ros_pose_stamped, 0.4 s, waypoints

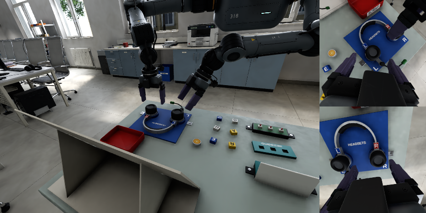R 402 -429 97, 0 0 -100, -16 -99 0, 94. L 412 -274 101, 26 -51 -82, -90 -44 0, 94. Base. Camera 992 -205 412, -83 -27 -49, -26 96 -8
right_pose: {position: {x: 0.4021, y: -0.4291, z: 0.0975}, orientation: {x: -0.997, y: 0.079, z: 0.000, w: 0.002}}
right_gripper: {position: 0.0940}
left_pose: {position: {x: 0.4124, y: -0.2736, z: 0.1012}, orientation: {x: 0.810, y: -0.503, z: 0.257, w: 0.158}}
left_gripper: {position: 0.0940}
base: {forward: 0.0000, left: 0.0000, turn_left: 0.000}

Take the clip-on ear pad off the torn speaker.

right_pose: {position: {x: 0.4023, y: -0.4295, z: 0.0939}, orientation: {x: -0.997, y: 0.080, z: 0.000, w: 0.002}}
left_pose: {position: {x: 0.4124, y: -0.2738, z: 0.0973}, orientation: {x: 0.810, y: -0.504, z: 0.257, w: 0.158}}
base: {forward: 0.0001, left: -0.0003, turn_left: 0.001}
